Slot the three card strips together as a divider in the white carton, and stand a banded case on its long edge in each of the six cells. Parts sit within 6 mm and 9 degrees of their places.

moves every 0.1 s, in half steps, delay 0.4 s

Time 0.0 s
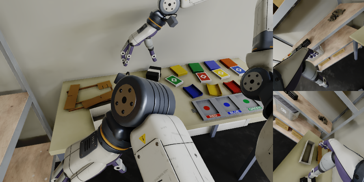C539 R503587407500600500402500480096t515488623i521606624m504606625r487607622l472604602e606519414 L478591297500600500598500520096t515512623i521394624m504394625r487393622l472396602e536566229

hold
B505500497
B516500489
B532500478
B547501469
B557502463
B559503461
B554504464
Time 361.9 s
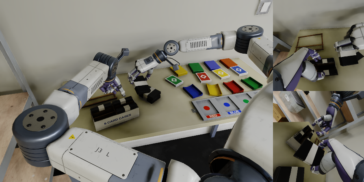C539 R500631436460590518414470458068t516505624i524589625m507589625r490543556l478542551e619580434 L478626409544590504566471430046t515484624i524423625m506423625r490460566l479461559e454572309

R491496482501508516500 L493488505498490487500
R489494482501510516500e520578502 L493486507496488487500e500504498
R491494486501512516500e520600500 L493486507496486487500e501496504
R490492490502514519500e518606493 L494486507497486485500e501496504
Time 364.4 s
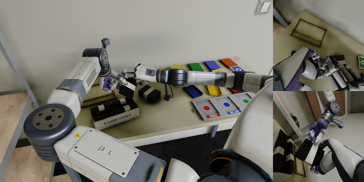C539 R491624426431559542430431482068t515505624i524589625m507589625r490543556l478542551e621626422 L482623416570569519569441458031t515477625i524430625m506430625r490460566l479461559e456576313

Lt500495500i500505500m500505500
Lt500495500i500503500m500505500
Lt500495498i500502499m500502499r500500499
Lt501490496i499505498m500504497r500500497l500499498
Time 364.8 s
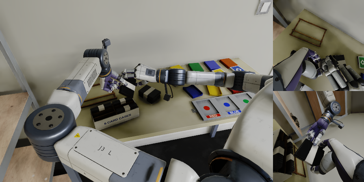C539 R491624426431559542430431482068t515505624i524589625m507589625r490543556l478542551e621626422 L482623416570569519569441458020t515472625i524436626m506436625r490460566l479461559e456576313

Lt501485495i499507497m500506496l501500497
Lt501486496r500500497l501500497
Li499507498r500500497l501500498
Lr500500497l500500498
Lm499506498r500500497l500500498
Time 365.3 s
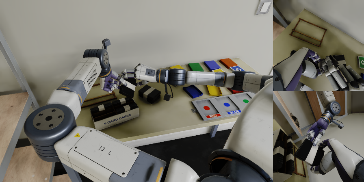C539 R491624426431559542430431482068t515505624i524589625m507589625r490543556l478542551e621626422 L482623416570569519569441458017t515470624i524438625m506438625r490460564l479461558e456576313

hold
L500498502r500499497l500499498
hold
hold
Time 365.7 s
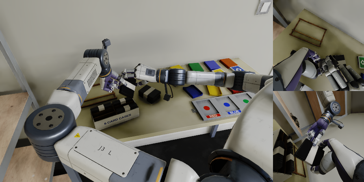C539 R491624426431559542430431482068t515505624i524589625m507589625r490543556l478542551e621626422 L482623416570569519569441458017t515470624i524438625m507438625r490460561l479461555e456576313

Lr500499498l500499498
hold
hold
Rt500508500i500495500m500496499 L500498500r499498499l500499499
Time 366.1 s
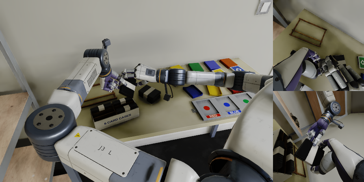C539 R491624426431559542430431482068t515505624i523589625m506589625r490543556l478542551e621626422 L482623417570569519569441458017t515470624i524438625m506438625r490459557l479460552e456576313

R500498500t501500500i500499500m500499500 L500496500
Rt500498500i500502500m500502500
R500498498t500496500i500504500m500504500 L498498500
R509496494t499490500i500510500m500511500r500499502l500499501 L491506502
R518490491500500498500t500483499i500514500m500516500r500496504l501498505 L483514505501502504500
R532484492499496494500t500487499i500510500r500499505l500499503 L482512498502508513500
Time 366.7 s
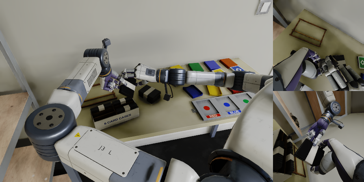C539 R490624426431559542430431482071t516503624i523590625m506590625r490543556l478542551e621626423 L482622417570569519569441458017t515470624i524438625m506438625r490457556l478458550e456576313

R540484496499490485500t500494499r500499503l501498506 L484502487504514521500
R537496508498482477500i500502500m500501500r500501504 L486494477504518529500e493474482
R529510520498476471500 L485492473503520533500
R523520529496474469500r500500503l500500502 L487492473503522533500
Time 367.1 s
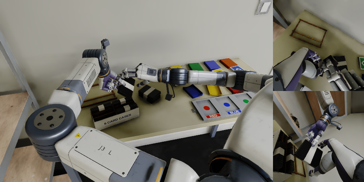C539 R493622424432560542429432481096t515488623i524604625m506605626r490541560l478540554e624624423 L479624417568571518570444456017t515470624i524438625m506438625r490457556l478458550e456577314

R520522533494476468500 L485494474504522531500
R515520526495478473500r500500502l500500501e492368521 L488494479503518527500
R512512523496484479500r500500502 L491496482502514521500
R512512521497490483500r500499501e487428504 L495496485501510516500e497496493
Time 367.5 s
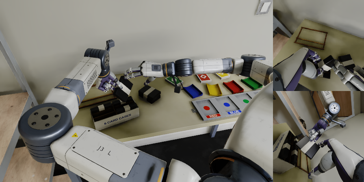C539 R500624426437571532422444472096t515487623i524605624m506606626r490541563l479539558e630603431 L476623412555583512573459446017t515470624i524438625m506438625r490457556l478458550e455572310

R510510522497492485500r500499501e492462500 L495498487503510517500e496488487
R510516520496486479500e491510502 L493496484504514521500
R512518523495478474500e487528502 L488496477503518527500
R513524525496474471500 L487494473504520531500
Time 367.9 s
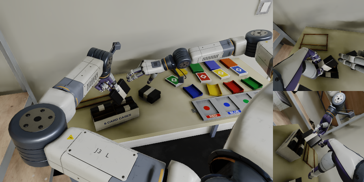C539 R503627431445580524418455464096t515488623i524606624m506606626r490541566l479539559e628581434 L474623408543590509573471438017t515470624i524438625m506438625r490457556l478458550e454570306

R513524527496472469500 L485494473503522533500
R511524529496472469500 L488494471503522533500
R508524530496474469500 L486496471503522533500
R507526528496474469500 L488494471503522533500
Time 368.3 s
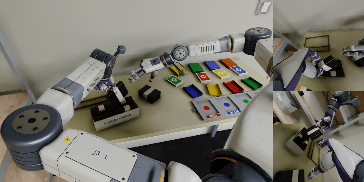C539 R505631436456589516417467455096t515488623i524606624m506606626r490540566l479539559e626584434 L471622404528596507569485430017t515470624i524438625m506438625r490457556l478458550e453567303

R507526528497474467500 L486496471503524533500
R507526528496474469500 L488496471503524533500
R506528530496474469500 L488496471503522533500e495490466
R505538526496476471500 L487500473504520531500e496492469
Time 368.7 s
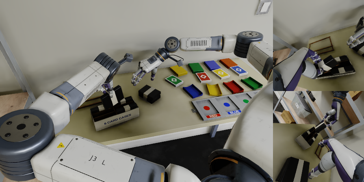C539 R508636441473596507421482441096t515488623i524606624m506606626r490540566l479539559e616587434 L468621399507600507560501420017t515470624i524438625m506438625r490457556l478458550e452565297

R506548522497480475500 L489506475504518529500
R504552513497488483500 L491518482502514521500
R503542507500494492500 L496524489502508511500
R502528502 L499522496
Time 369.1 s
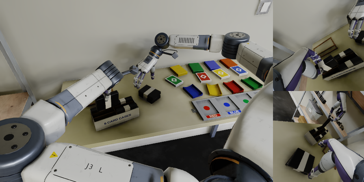C539 R510641446492600501430495429096t515488623i524606624m506606626r490540566l479539559e601587433 L465621394486599510545515412017t515470624i524438625m506438625r490457556l478458550e450564291

hold
hold
hold
hold
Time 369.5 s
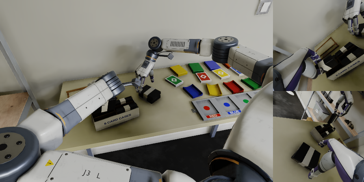C539 R511650447500600499434499425096t515488623i524606624m506606626r490540566l479539559e595591431 L463624391478597513538521410017t515470624i524438625m506438625r490457556l478458550e449566288

R498512502t500502501i500497501m500498500 L498508502500502502500
R498526502t500505501i500491501m500495499e493506496 L497514504500504502500
R498534502m500496500 L497520504500504502500
R500532502t500507501i500494500m500495500 L500520502
R500520500t500507500i500495500m500494500 L500520500
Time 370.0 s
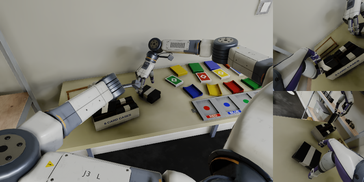C539 R511650448500600500434500425096t515488623i524605624m506606626r490540566l479539559e594591431 L463625391478597513537521410017t515470624i524438625m506438625r490457556l478458550e449566288

Ri500494500m500495500 L500514498
Rt500505500i500494500m500495500 L500510498
Rt500506500i500495500m500495500 L501510496
Rt500506500i500494500m500495500 L503510495
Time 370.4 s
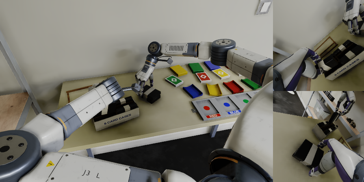C539 R510656448500600499434500425086t515496624i524595625m506599625r490540566l479539559e593593430 L463629392477596513536521409017t515470624i524438625m506438625r490457556l478458550e449568288

Rt500506500i500494500m500495500 L503508495
Rt499500500i500499500m500495500 L503506496498500500500
Rm500495500 L502506500496500497500
Rm500495500 L498508508489498494500
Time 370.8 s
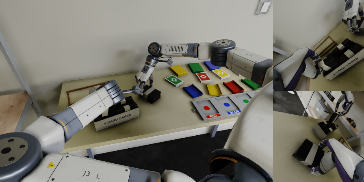C539 R510656448500600500434500425073t515503624i524589625m506593625r490540566l479539559e593593430 L463631391477596513536521409017t515470624i524438625m506438625r490457556l478458550e449570288

Rt500502500i500499500m500499500 L495508515484498489500
Rt501509501i500496501m500498500r500500499l500500499 L490508518483498484500
Rt501515500i500493500m500496499r500500497l501500497 L489510516486498481500e506490522
Rt501517500i499492500m500493499 L484514509490498478500e502498509
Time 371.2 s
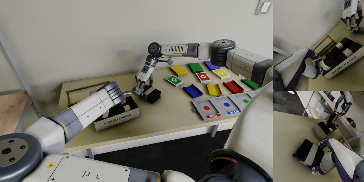C539 R510656448500600500434500425071t515502624i524588625m506588625r490540566l479539559e593593430 L463632391479597510536518409017t515470624i524438625m506438625r490457556l478458550e449570289

Rr500500497 L483516505494498478500
Ri499491500r500500497l501500497 L487512502
Lt503487497i499508498
Rr500500497
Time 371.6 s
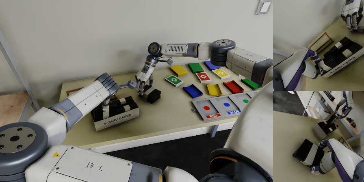C539 R510656448500600500434500425069t515504624i524587625m506588625r490540564l479539557e593593430 L461635393490600500539504408017t515470624i524438625m506438625r490457556l478458550e450568293

Rr500500497l500500498
hold
hold
Rt500515500r499501498l500501499 L496510497503500496500
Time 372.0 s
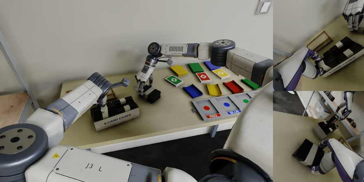C539 R510656448500600500434500425068t515504624i523587625m506588625r491540561l480539554e593593430 L460636394496600499540501408017t516470624i524438625m506438625r490457556l478458550e450569293

L495522495504500493500
L495540495504500493500t501486496
Ri500492500r500501499l500501499 L495550495
L498550498500500498500
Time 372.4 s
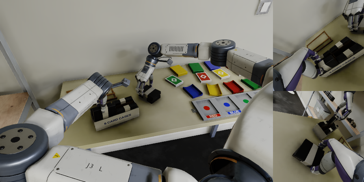C539 R510656448500600500434500425068t515504624i523587625m506588625r491540558l479539553e593593430 L460637394496600500539501408017t516470624i524438625m506438625r490457556l478458550e450569293

L500536500
Rr500502499l500501499 L500518500
hold
hold
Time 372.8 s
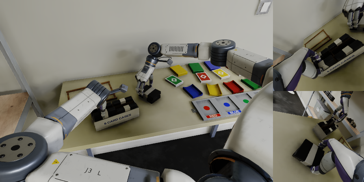C539 R510656448500600500434500425068t515504624i524587625m506588625r490541557l478541551e593593430 L459645393500600501540501408017t515470624i524438625m506438625r490457556l478458550e449575292

L500500500
hold
Lt501493498i499504499m500503499
L500498500t501500500i500501500m500501500
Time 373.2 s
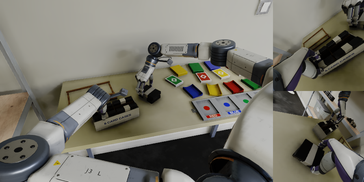C539 R510656448500600500434500425068t515504624i524587625m506588625r490543556l478542551e593593430 L459647393500600501540501408017t515470624i524438625m506438625r490457556l478458550e449576292

R500498500 Lt500502500i500498500m500498500
Lt500504500i500496500m500496500
R500492500 L500492500t500509500i500488500m500489500r500501502l500501501
R500484500 L500480500t500512500i500486500m500486500r501503503l501502505e502482500
R498462498502502502500 L501464504499496496500i500490500r500502506l500501504
R497438495501506504500 L506452511498490487500t499505500m500495500r500501504l501502504
R492430488502512513500 L509450518496484479500l501501504
R487446481504518521500e558476516 L512458523495478473500r500500502l501501504
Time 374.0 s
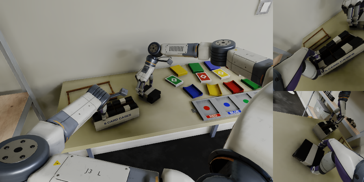C539 R510655448500600500434500425068t515504624i524587625m506588625r490543556l478542551e593593430 L459646393500600501540501408032t516477625i524430626m506431625r490458557l478459551e449575292

R483468474505524527500 L513472527494474468500r500500502
R481478472504526531500 L514478529495472466500r500500502
R481480472504526531500 L513480527495472466500r500500502l500500501
R482480470506526532500 L511478525495472466500t500499500r500500502
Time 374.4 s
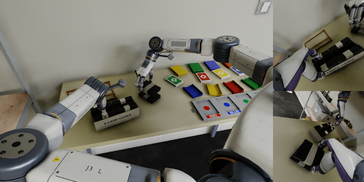C539 R509645446495600501431497428068t515504624i524587625m506588625r490543556l478542551e600588433 L461638395509600500546496411046t515484625i524423626m506423625r490459562l479461557e450571294

R482480470506528532500 L511480525495472466500r500500502
R482482470506528532500 L513480525495474466500
R481482474504528531500e535486501 L513482525495474466500
R481482474506526532500 L513482525495472466500
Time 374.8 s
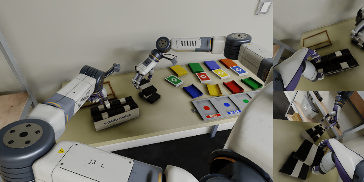C539 R505640442476597507421485440068t515504624i524587625m506588625r490543556l478542551e612588434 L464633400531595500559481421046t515484625i524423626m506423625r490460564l479461559e451571299

R482484478507526528500 L510484522496474471500
R486488481506520522500e502456500 L509486516497480477500
R487488475500510518500e502490500 L507490514497486483500
R489494473499506516500e513550498 L506492511497488485500e503504505
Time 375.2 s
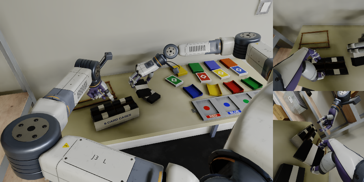C539 R500636437459590517416470455068t515504624i524587625m506588625r490543556l478542551e620585434 L467629405551586503565464433046t515484625i524423626m506423625r490460566l478461559e452573304

R490492480501512516500t502516500i499492500e519592496 L507490514497486483500e504498511
R487488483504520521500 L511486516497482477500e505498513
R484482480505524526500 L514484521495478473500
R482480478507524528500 L520488524495476473500
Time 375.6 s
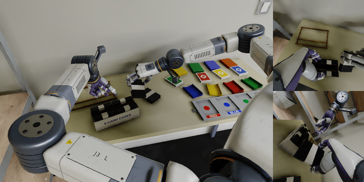C539 R497634432449583524416460463068t515504624i524587625m506588625r490543556l478542551e620583434 L469626408562578509567453443046t515484625i524423626m506423625r490460566l478461559e453574307

R482482480505524527500 L526498524497478475500
R485488485504518521500 L531508519497486483500
R491492492504512513500 L528514512
R496494497503506507500 L517512506
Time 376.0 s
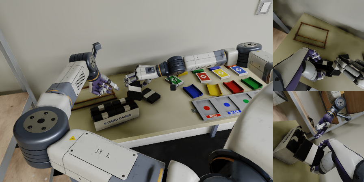C539 R494631428442575532419449472068t516504624i524587625m506588625r490543556l478542551e623607431 L472623412572568515565441453046t515484625i524423626m506423625r490460566l478461559e454574309

hold
hold
Rt500515500m500493500
R498500498
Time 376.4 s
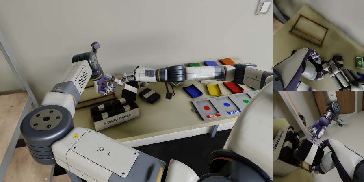C539 R492629426437567541423440480068t516504625i524587625m506588625r490543556l478542551e622620426 L478624416577561520563434459046t515484625i524423626m506423625r490460566l478461559e455576312

hold
L502502500t500495500i500506500m500505500
L512508502504502499500
L522516504t500494500i500506500m500505500
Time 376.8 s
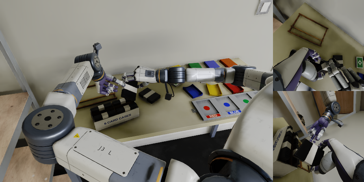C539 R492629426437566541423439480068t516504624i524587625m506588625r490543556l478542551e621621425 L478625416577561520563434459046t515484625i524423626m506423625r490460566l478461559e455576312

L525518505504502501500t500495500i500506500m500505500
L522516504t500495500i500506500m500505500
L514510503t500495500i500506500m500505500
L506504501t500495500i500507500m500505500
